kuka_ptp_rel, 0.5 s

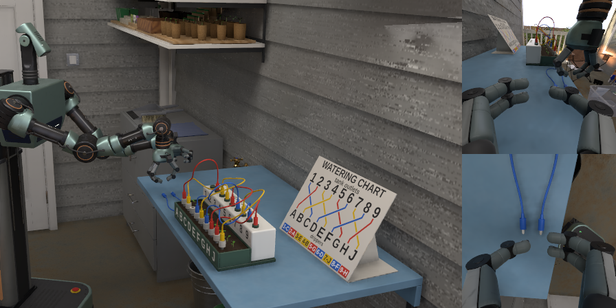R joints 57 -16 55 -9 -111 153, 651 -87 64, 2 1 -100, -79 -61 -2, 23, tips 0 -21 130, 12 19 131, -12 19 131. L joints 31 5 74 79 -67 21, 685 74 110, 47 -87 -14, -88 -47 0, 28, tips 0 23 130, 12 -22 130, -12 -22 131. Torso joints 659. Base. Camera 1216 -2250 842, -13 95 -28, 99 14 2

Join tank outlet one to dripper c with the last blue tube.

R: PTP_REL {A1 -0.45, A2 0.03, A3 -0.42, A4 -0.08, A5 0.14, A6 0.93}
R: GRIP(23.7)
L: PTP_REL {A1 0.03, A2 0.00, A3 -0.06, A4 0.01, A5 0.00, A6 -0.02}
